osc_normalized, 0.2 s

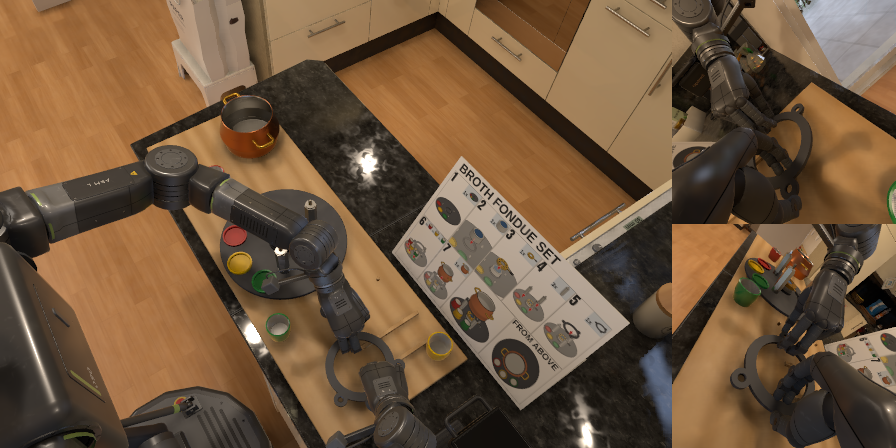R 458 -246 48, 8 6 -100, 34 94 8, 12, tips 15 34 124, 23 59 124, 6 63 125, -10 42 56, -22 41 51. L 470 -117 50, 7 -3 -100, 7 100 -2, 31, tips 16 -24 124, 24 -71 126, 7 -70 125, -10 -43 56, -22 -42 51. Base. Camera 244 -437 1074, 30 45 -84, 84 -55 0

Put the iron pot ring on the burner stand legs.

[-0.002, 0.002, 0.146, 0.000, 0.000, 0.000, 1.00, 0.000, 0.000, 0.000, 0.000, 0.000, 0.000, 0.000, 0.000, 0.000, 0.000, 0.000, 0.000, 0.000, 0.000, 0.000, 0.000, 0.004, 0.149, 0.000, 0.000, 0.000, 0.66, 0.000, 0.000, 0.000, 0.000, 0.000, 0.000, 0.000, 0.000, 0.000, 0.000, 0.000, 0.000, 0.000, 0.000, 0.000, 0.000, 0.000, 0.000]
